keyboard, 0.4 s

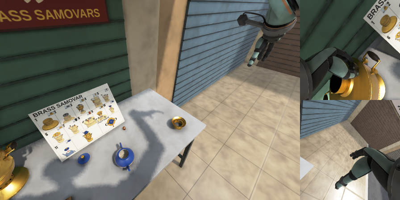R 388 161 431, 0 100 0, 81 0 59, 81, tips 13 -10 103, 18 89 104, 3 90 105. L -627 445 237, 1 100 -1, 63 -1 -78, 29, tips 13 -19 105, 20 -60 105, 5 -60 105. Base. Camera 690, 1 63 78, 100 -1 0

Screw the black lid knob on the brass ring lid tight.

R> s1 L> a1 r1 s1 q45
